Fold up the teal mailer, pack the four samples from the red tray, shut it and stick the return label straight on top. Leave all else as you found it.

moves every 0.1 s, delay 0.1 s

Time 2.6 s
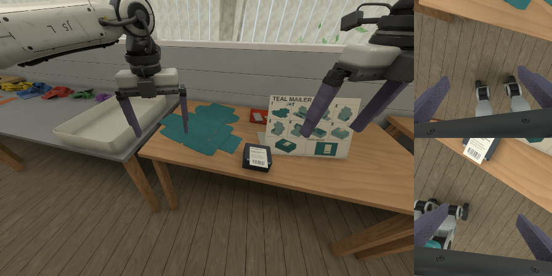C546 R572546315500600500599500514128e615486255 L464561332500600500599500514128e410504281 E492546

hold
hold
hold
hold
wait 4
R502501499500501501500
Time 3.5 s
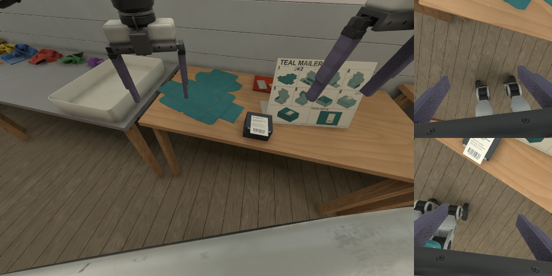C552 R572544317500600500599500514128e615484256 L464558334500600500599500514128e410502283 E492552

R504503499500502501500
R506505498499503502500e503503495
R507506497499503503500e505504493
R508508497499504503500e507506492
R510511496499505504500e509508491
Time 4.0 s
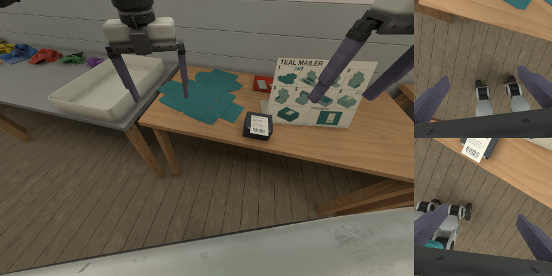C552 R575546316496600499599504509128e618487253 L464558334500600500599500514128e410502283 E492552

R510513494499506505500e511511489
R510515493498507506500e511512488
R509518493497507507500e511514489
R506521492497507508500e512517489
R503523491497506509500e513520489
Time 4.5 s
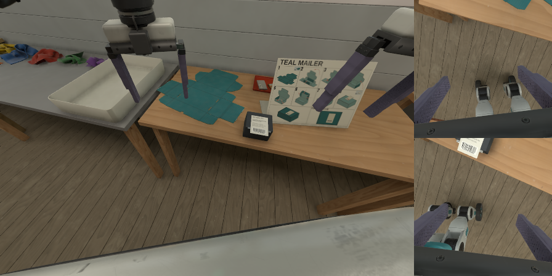C552 R580556312483598496598517495128e625494247 L464558334500600500599500514128e410502283 E492552

R500525490497506510500e512522490
R496526489496506511500e512525491
R491528489495505512500e511526494
R485529489494504512500e509526498
R480529489494503512500e508529500
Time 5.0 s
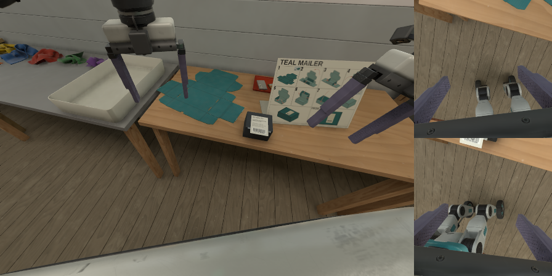C552 R576571306461592491591537483128e631508243 L464558334500600500599500514128e410502283 E492552

R476527490495502512500e507532502
R474525493495502511500e506534505
R473524499496502509500e504536510
R473522505497501507500e501535517
R473520509498500504500e497535521
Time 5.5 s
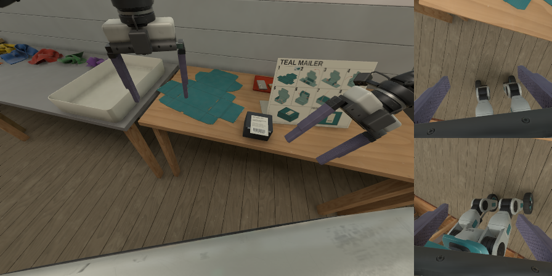C552 R564584304445582485583551477128e634527247 L464558334500600500599500514128e410501283 E492552

R471518511498499502500e495532526
R469516511499498501500e491524530
R467514512500496499500e489516532
R468513510500495497500e487512533
R469510510501495495500e483507536 L500499500
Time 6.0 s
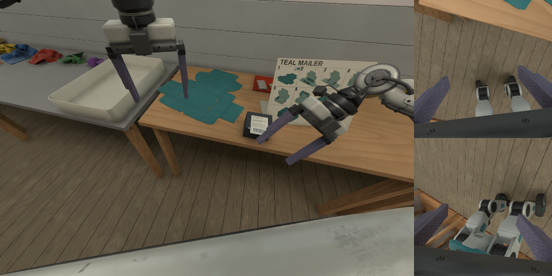C552 R547593310444580480583552479128e628540264 L464558334500600500599500514128e410502283 E492552

R471509510503494494500e482500535
R474508509504494493500e481496533
R478507509504495492500e480493531
R481506510505495491500e480488529
R485504511506495490500e481484526
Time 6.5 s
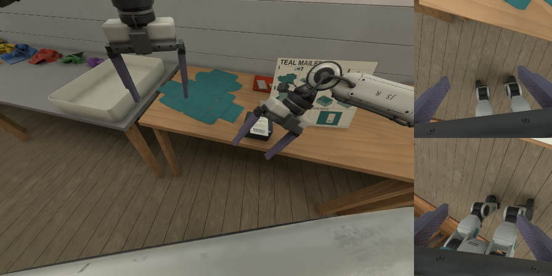C552 R532598315458588479591541491128e617537282 L464558334500600500599500514128e410501283 E492552

R489503512507495489500e482481523
R493502512507496489500e481481521
R496501512507497490500e483482516
R498501513507498491500e485482513
R500500513506498492500e487482510
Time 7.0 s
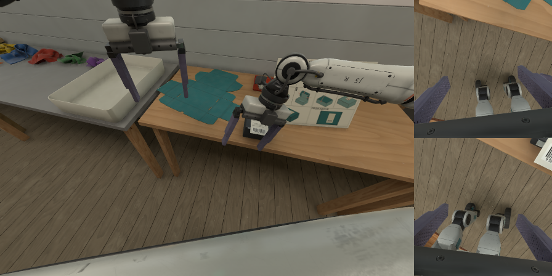C552 R528600322480597489598521503128e607528293 L464559334500600500599500514128e410502283 E492552

R502499512506498492500e488483508
R502498510506499493500e488484507
R502497508505499494500e491487505
R502498507503499496500e492490504
R502499505502500497500
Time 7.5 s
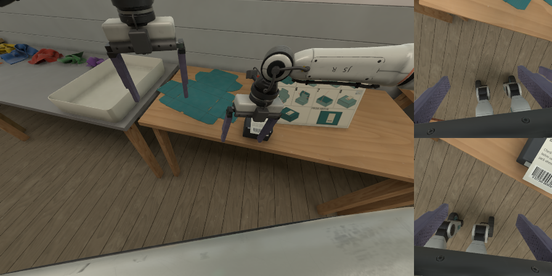C552 R529598327491600498599509507128e601519297 L464558334500600500599500514128e410501283 E492552

hold
R500500500
hold
hold
B501500501
B505500507
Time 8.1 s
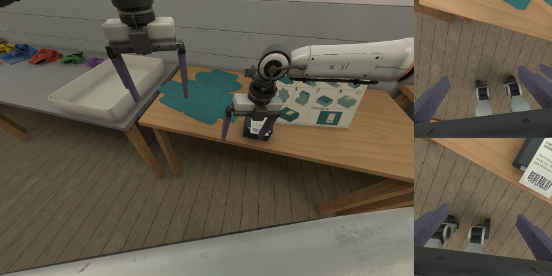C552 R529598328493600499600507507128e601519297 L464558334500600500599500514128e410501283 E492552

B513500518
B522501530
L498501502 B530501541
R498501501500499500500 L498501501 B537502551
B543502560
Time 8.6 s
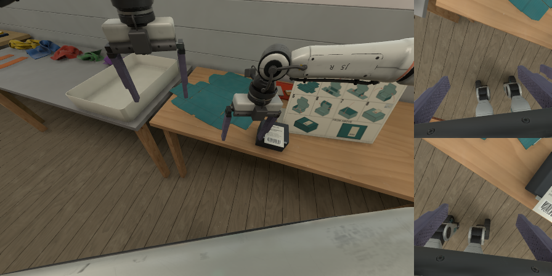C552 R529598328493600500599507508128e603519292 L464558334500600500599500514128e412501283 E492552

R499500501 B548503566
B551503571
L499500500 B554504575
R499500500 B555504577
B554504576
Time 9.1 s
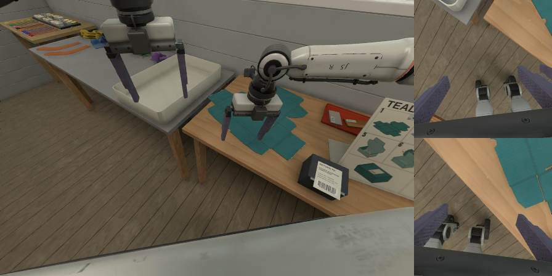C552 R529598328493600499599507508128e600519297 L463558334500600500599500514128e410501283 E492552

B552504573
L500500499 B549503568
B544502562
B538502554
R501499499 B532502544
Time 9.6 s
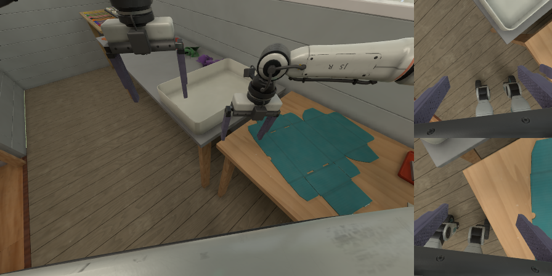C552 R529598328493600499599507508128e600518297 L464558334500600500599500514128e410501282 E492552

B525501534
L501499500 B516500523
R501500499 B507500511
R502499498 L502499498 B502500500
B501500491
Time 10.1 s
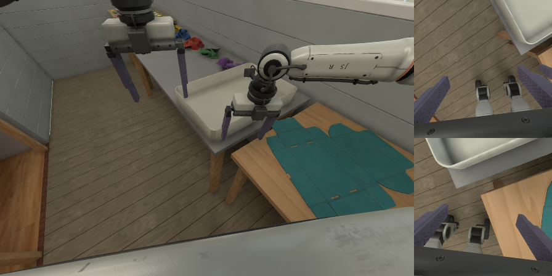C552 R529598328493600499599507508128e601519297 L464558334500600500599500514128e410501283 E492552

B503500483
R500501501 B505500476
R500501501500501500500 L501500501 B507500470
R501500500 B509500463
B510499456
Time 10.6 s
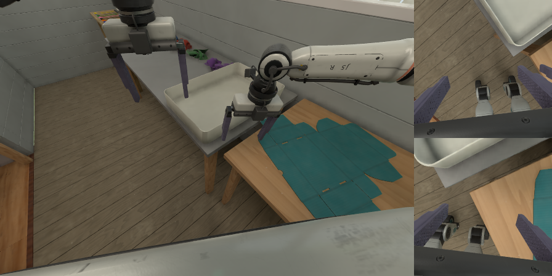C552 R529598328493600500600507507128e601519297 L464558334500600500599500514128e410501283 E492552

B511499449
B512499444
L501500500 B513500439
B514499434
B515499429
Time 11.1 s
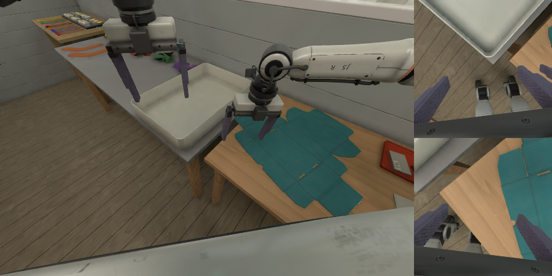C552 R529598328493600500600507507128e601519297 L464558334500600500599500514128e411501283 E492552

R501500500 B515499425
B516499423
L500500500 B517499421
B517499419
R501501500 B517498418
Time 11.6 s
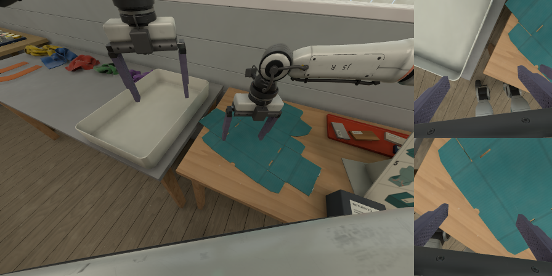C552 R529598328493600500600507507128e601519296 L464558335500600500599500514128e411501283 E492552

B517498418
B517499418
B517499419
B517499421
B516499424
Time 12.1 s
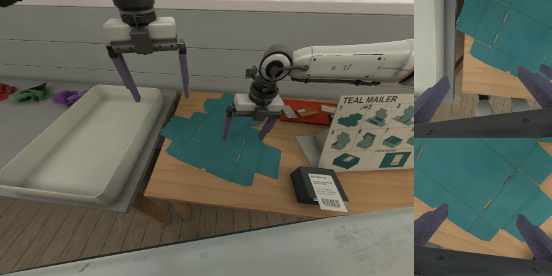C552 R530598328493600500599507507128e599519298 L464558335500600500599500514128e409501280 E492552

B515499427
B514499431
B514499435
R499500500 B513499440
B512499446
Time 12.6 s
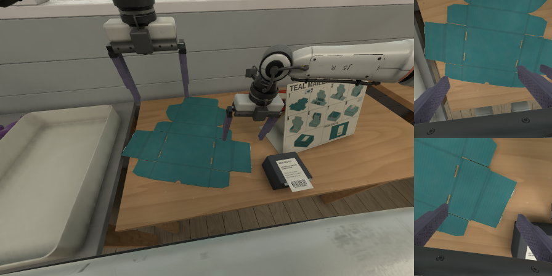C552 R529598328493600500599507507128e601519296 L464558335500600500599500514128e411501283 E492552

B510500452
L499500499 B508500458
B507500465
B506500472
B505500479
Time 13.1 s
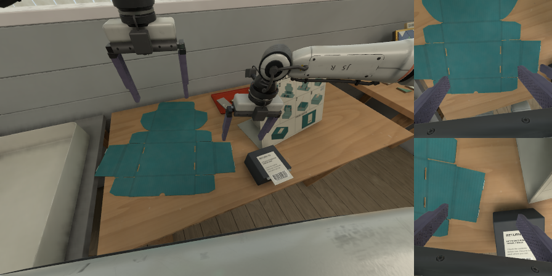C552 R529598328493600500599507507128e601519297 L464558334500600500599500514128e410501283 E492552

R499500500 B503500486
L499499500
R499499500
hold
hold
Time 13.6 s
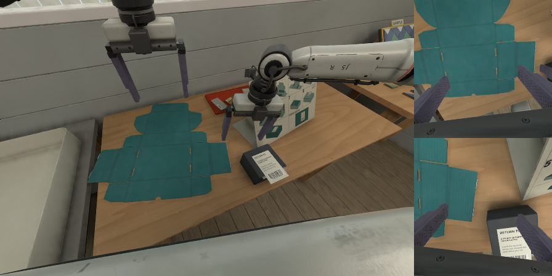C552 R529598328493600500600507507128e601519297 L464558334500600500599500514128e410501283 E492552

hold
R488503499500500500482 L489510497500500500482
R476506498 L476521494500501499500
R469507498 L466530491
R469507498 L462534490500501499500
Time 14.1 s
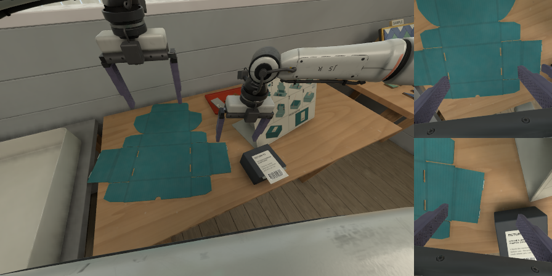C552 R519600327493600499600507507120e594519301 L453568332501600500599499513110e401506280 E492552

R469508497 L462536489500501499500
R469509497 L461536489500501498500
R469510498500499500500 L460536489500502498500
R471512498e473504510 L460535489e473515478
R474518498e475506508 L461535489500501499500
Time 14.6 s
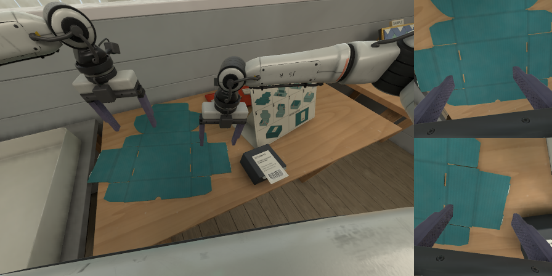C552 R504605326494600499600506508110e579522308 L433586326504600500599496511110e382516269 E492552

R478522498 L461535490500501499500
R483526499 L460536490500501499500
R487528499 L461536490500501499500
R491529499 L464537490500501499500
R496528500 L467539491500501499500
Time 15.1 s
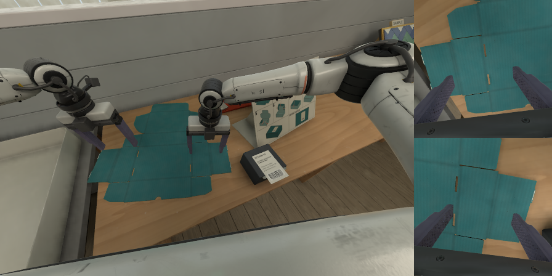C552 R495620325494600499599506508110e569529310 L412606320507600500599493509110e371526256 E492552

R499524501 L477542494
R499518500 L487542497
R500513500 L495535499e502508504
R501510500 L499526500e503505505
L501518501
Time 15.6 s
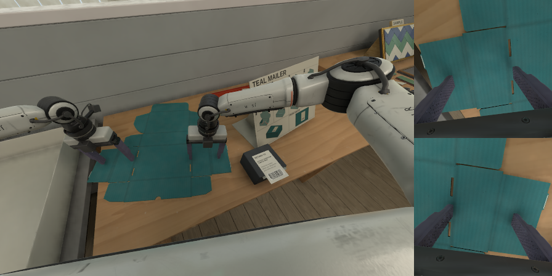C552 R494628326494600500600506508110e567534311 L405625319507600500599493508110e370532255 E492552

L500515500
L500508500
L500507499
hold
hold
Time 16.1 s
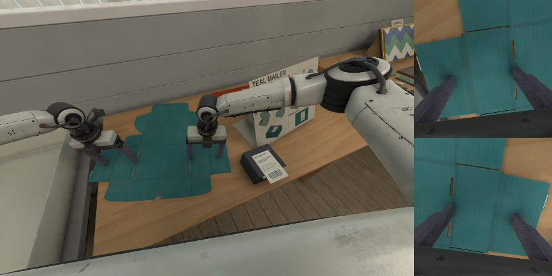C552 R494628326495600500600505508110e566534311 L405628319505600501600495508110e371534256 E492552

R509506504499498502500 L510506499500499498500
R517505508499497502500 L519506499500497498500
R522505511499496502500 L525505498499496497500
R522505511499496502500 L526505498499496497500
R520505510500497502500 L522505498
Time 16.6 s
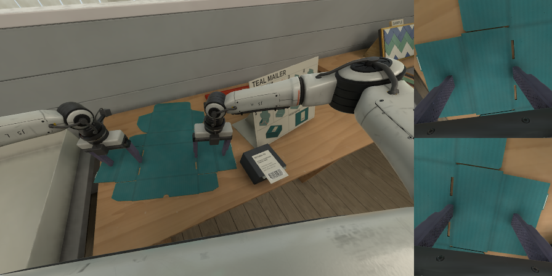C552 R502628330494600499599506513110e573534310 L413628319504600501599496513110e373534259 E492552

R517505509500497502500 L518504498500498497500
R513503507 L513500498
R510500506 L510496498
R508494503 L500491499
R508487501e509489498 L490487498
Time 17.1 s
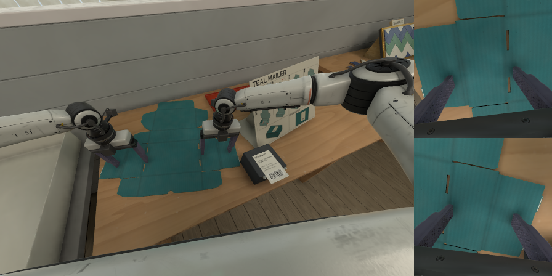C552 R508626332493600499599507515110e578533308 L417625318506600501599494515110e373533259 E492552

R517489502 L479491496
R527497504500500500500 L470497496
R530500505 L471501496
R526500504 L478501496
R516500502 L488500498
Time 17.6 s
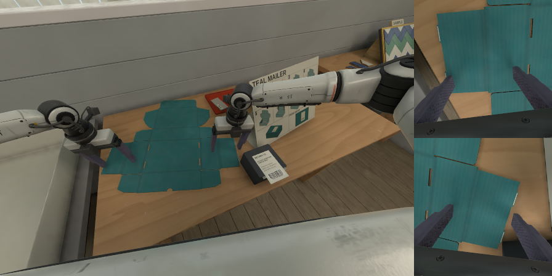C552 R521624334493600499599507515110e589530305 L404624316507600502599493515110e368533251 E492552

hold
L499501500
hold
hold
hold
R496504499500505500500 L496501514499503500500
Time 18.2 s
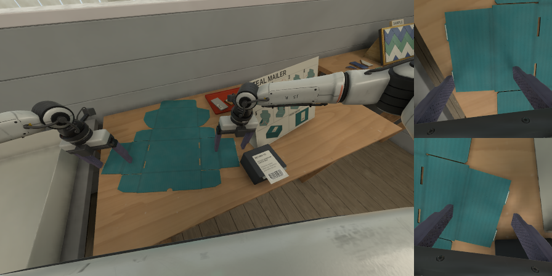C552 R521624334493600499599507515110e590530304 L403624316507600501599493515110e368533251 E492552

R492508497500509500500 L492502526500507500500
R494512498500507500500 L492505525500507500500
R497513499 L494507517500504500500
R498508500 L497510509
R495504500 L500512503
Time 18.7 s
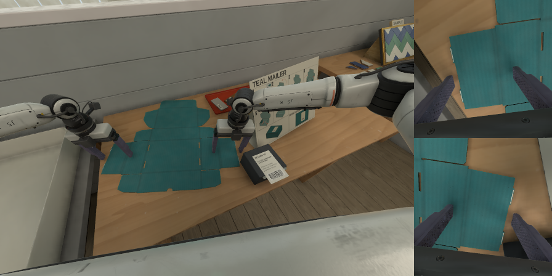C552 R519629333494600500600506506110e587533306 L400627326507600500600493507110e373535259 E492552

R491503499 L503508501
R487502499 L506504501
R488500499 L510503501500501499500
R493498500 L513502500e502497503
R496491501 L512500500
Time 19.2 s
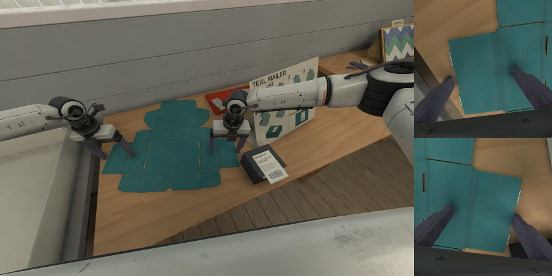C552 R516629333495600499600505506110e584533307 L402629326505600500600495507111e374535261 E492552

R494483501 L509496500
R489475500 L508489500
R484471499 L509481501
R478471498 L513475501
R474475498 L518472502
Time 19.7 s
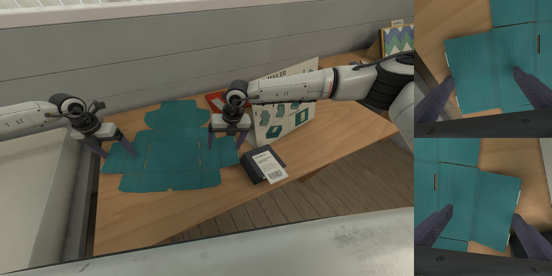C552 R513618333495600500600505506111e582527307 L403624326505600500600495506111e374532260 E492552

R471481498 L523474501
R473487498 L527478501
R481493498 L528482501
R493499499e499498500 L526487502
R509503500e510497497 L516492501
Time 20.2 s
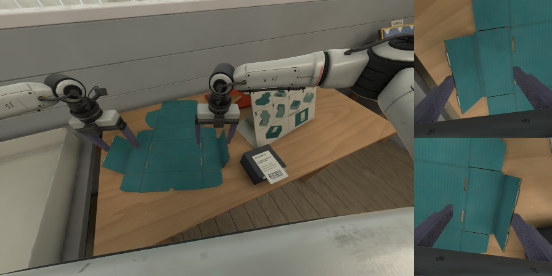C552 R503610332495600500600505506110e576524309 L414611327505600500600495506111e376528263 E492552

R520505502e521500494 L504498500
R521503505 L489502499
R515501511 L478504499
R506500525502500500500 L477502504
R499501539503500500500 L484500512501500500500
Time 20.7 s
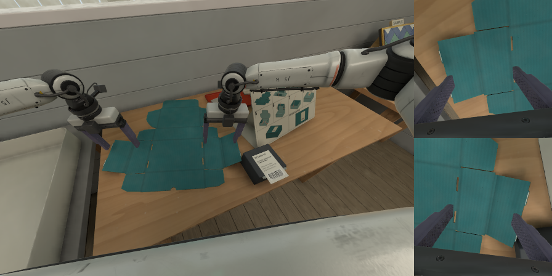C552 R511611336493600500600507506110e582524307 L410611327507600500600493506110e374529261 E492552

R495502549504500500500 L493500527502500500500e510498513
R494504551504500500500 L498502541503500500500
R492512542503500500500 L499502551504500501500
R491518528502500500500 L500505552504500501500
R494514514 L503513540503500500500
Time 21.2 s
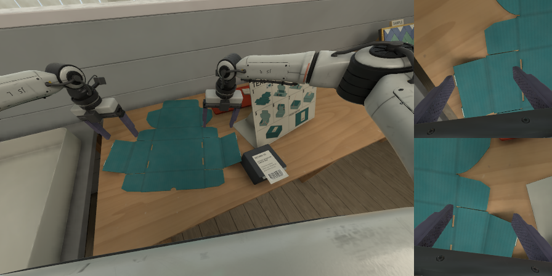C552 R508615360493600505600507507110e568531311 L407611347507600505600493506110e386531274 E492552

L505519525502500500500
R500501500 L504513511502500501500
R500500500 L501504503
hold
hold
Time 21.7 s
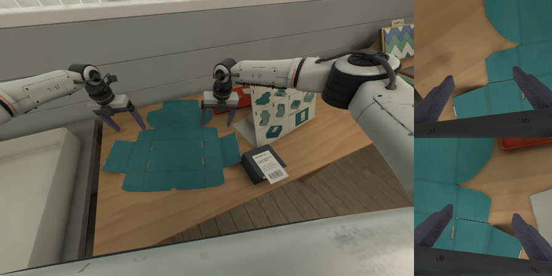C552 R507617362493600506600507507110e567531311 L409617356507600507600493505110e392534279 E492552

R500500500500500500460 L501500500500500500460
R500500500500500500460 L501500500500500500460
R500500500500500500460 L500500500500500500460
R500500500500500500460
R500500500500500500460 L500500500500500500460
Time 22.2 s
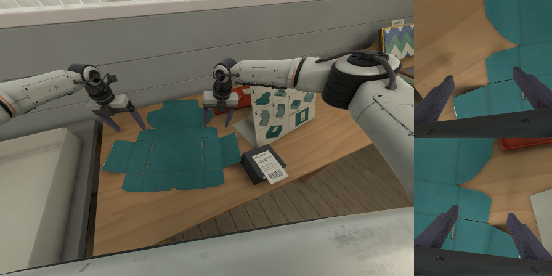C552 R507617362493600506600507507062e567531311 L409617356506600507600493505082e392534279 E492552

R500500500500500500474 L500500500500500500460
L500500500500500500466
hold
hold
hold
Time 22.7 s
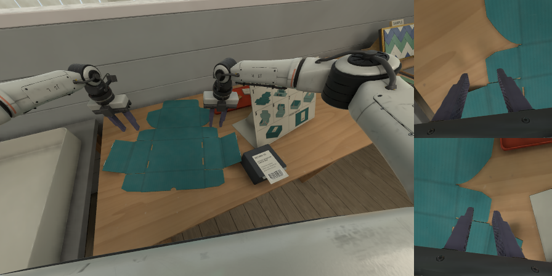C552 R507617362493600506600507507036e567531311 L409617356506600507600493505036e392534279 E492552

hold
hold
R501503500 L501502501
R505514501 L507513502
R509525502 L512524502
R507528502 L510528501
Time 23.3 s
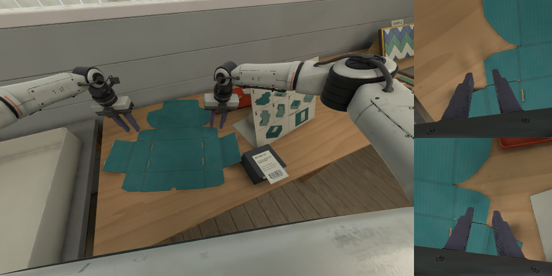C552 R509623362493600506600507507036e567534311 L411622356507600507600493505036e394537280 E492552

R503524501 L506524501
R498515500 L503516500
R496507500 L504509500
R490504500 L509505501
R484504499 L516505501
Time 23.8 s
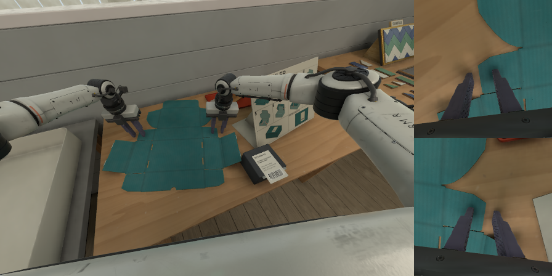C552 R509629363494600506600505506035e565539311 L413629357505600507600495506035e396541282 E492552

R482504498 L518504501
R488503499 L513504500
R490499499500500502500 L511500501500500498500
R490493499501500502500 L511494501
R491483499 L510484500501500498500
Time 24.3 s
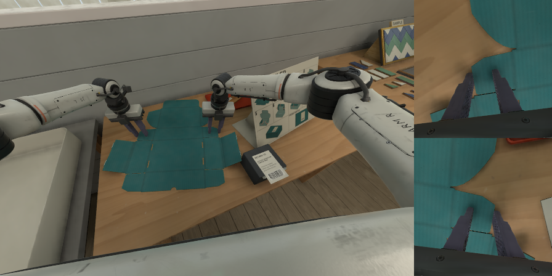C552 R506627362495600507600505506037e563538310 L417627357505600507600495506037e397540282 E492552

R487473498502499502500 L513475500502500498500
R480470498 L520471501502501498500
R474472498502500503500 L526472502502501497500
R467478497501500507500 L533478502501501494500e501486500
R462485496500499511500 L538485502501501490500e503493503
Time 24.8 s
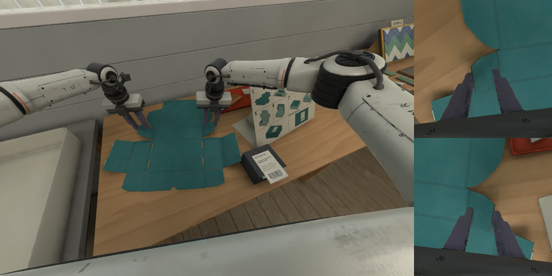C552 R496612363490599510599509507037e561531312 L426612358508599511600492505037e395532282 E492552

R458496496499498515500 L543496502501501486500
R457507496498498517500 L544507502501500482500
R462520496498498518500 L539520502500499481500
R469531497498498517500 L530530501500498482500
R481539498498498514500 L519538501501497485500
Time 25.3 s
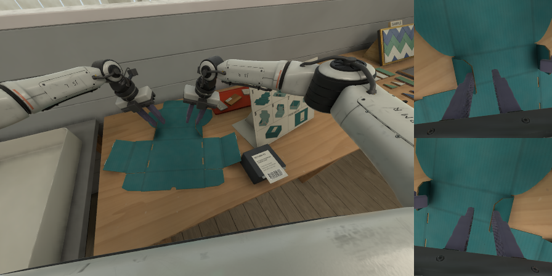C552 R476616361461592507592538510036e560537311 L446616359536592514593463506036e395538282 E492552

R489540499498498511500 L512537501501497487500
R489520499500499509500 L511521501501498491500
R494513499500500505500 L506513500501499496500
R497507500 L504508500501500498500
L503506500500500499500
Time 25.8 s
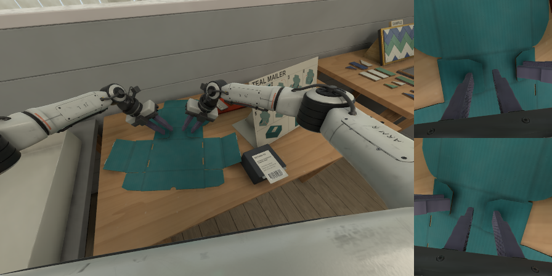C552 R473624361451587506587548510036e561548310 L449624360546587517587452508036e395547280 E492552

R499502499500500499500 L502503500499500500500
R502497500500500497500e499491502 L499498499499501502500
R510486500500501493500e501479504 L491487499499502507500
R520475501501501488500 L481476498499502512500
R528476502501501484500 L474476498499502515500
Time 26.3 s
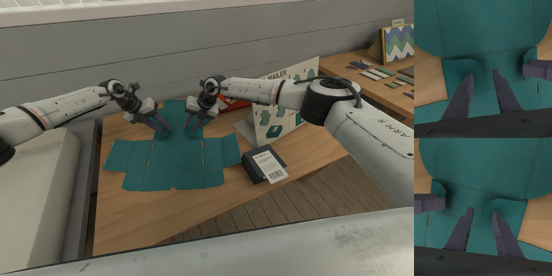C552 R477618360461592507592538510036e562540311 L445618359537592514592462506036e395541280 E492552

R531485502501502482500 L470484498498503517500
R525487502501502486500 L474487499498502514500
R517484501500501491500 L481484498499501509500
R511481498 L488481496499501505500
R508481493500500498500 L492481494
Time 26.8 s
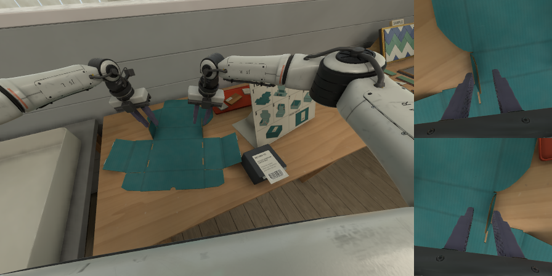C552 R489609361482598509598518508036e561529311 L433609357517598511598482504036e394532281 E492552

R511489482499500498500 L493489483499500501500
R515499469498500498500 L490497469498500502500
R519504458497500498500 L486503457497500503500e472492476
R522504451497500497500 L484504450497500502500e469490470
R523505448497500496500 L483505446497500502500e469494466
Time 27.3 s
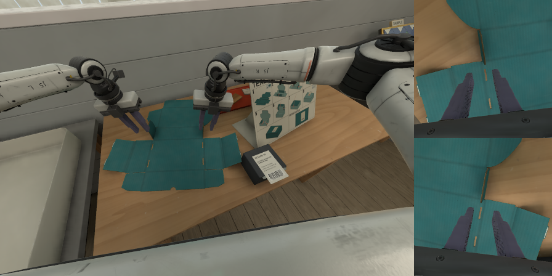C552 R498607343486599507599514507036e575524309 L427607339513599508599486505036e381527270 E492552

R523506447496500497500 L483505445496500502500
R524505448496500497500 L483505445496500503500
R524505449496500497500e520494492 L483505446496500503500
R521507452497500497500 L484507449496500502500
R518510457497500497500 L486509455496500502500
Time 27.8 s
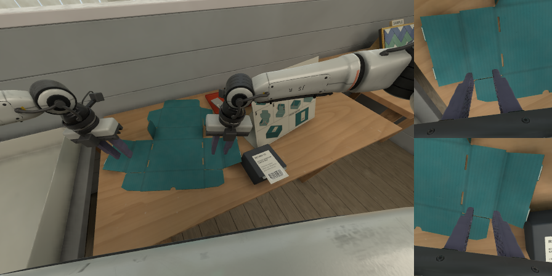C552 R511611313491600501599509506036e588522305 L417611308508600502599492506036e368527250 E492552

R512516468 L492516466
R505520481 L497521478
R501514491 L499516489
R500505497
hold
